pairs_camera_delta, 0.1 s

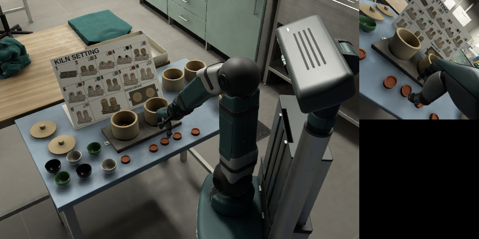R -58 44 1370, 0 75 66, -51 -57 64, 27, tips 15 18 124, 15 76 126, 6 44 74. Base. Camera 1006, 0 -75 -66

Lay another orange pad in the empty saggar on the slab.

position x=+0 y=+4 z=+4 rotation rx=+0.0 ry=-0.1 rz=+0.0 grip=+1 thumb thumb_x=+0 thumb_y=+0 thumb_z=+0 middle middle_x=+0 middle_y=+0 middle_z=-1
